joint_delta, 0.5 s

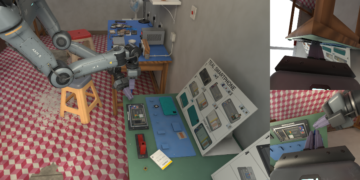R joints 20 -7 -20 77 3 -97 26, 520 -69 106, 0 0 -100, 14 99 0, 7. L joints 18 -8 1 45 -51 -22 -31, 518 -58 21, 33 -80 -50, 93 38 0, 2. Torso joints 583. Base. Camera 303 -944 721, 21 79 -58, 97 -24 3

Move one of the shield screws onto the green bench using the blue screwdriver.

R501500499513501485500493 L500500500501500499501503 B500500500
